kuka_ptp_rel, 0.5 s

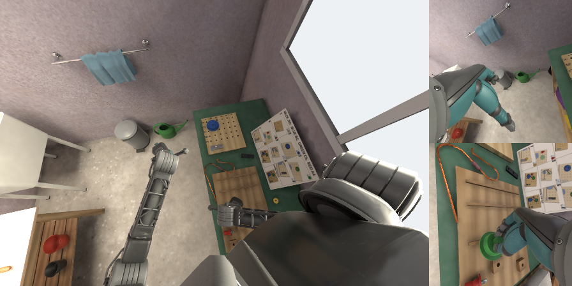R joints -33 7 -41 106 -26 -98 112, 89 -74 99, -35 25 -90, 21 -92 -34, 14, tips 15 30 124, 24 58 125, 6 60 125, -10 41 59. L joints 29 14 -57 98 1 -81 58, 508 -4 281, 0 0 -100, -100 0 0, 96, tips 15 12 123, 21 -106 124, 4 -106 125, -13 -107 122. Torso joints 652. Base. Camera 201 -37 971, 27 -24 -93, -67 -74 0

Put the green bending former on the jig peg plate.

R: PTP_REL {A1 1.86, A2 3.15, A3 4.32, A4 8.47, A5 1.61, A6 -5.84, A7 -4.11}
R: GRIP(0.0)
R: SET_thumb({thumb_x 1.0, thumb_y 5.9, thumb_z -2.4})
R: SET_index({index_x -0.4, index_y -2.2, index_z -1.3})
R: SET_middle({middle_x 0.2, middle_y -2.2, middle_z -1.3})
R: SET_ring({ring_x 0.0, ring_y 1.1, ring_z -2.7})
L: PTP_REL {A1 0.04, A2 0.00, A3 0.03, A4 0.05, A5 0.03, A6 -0.07, A7 -0.03}
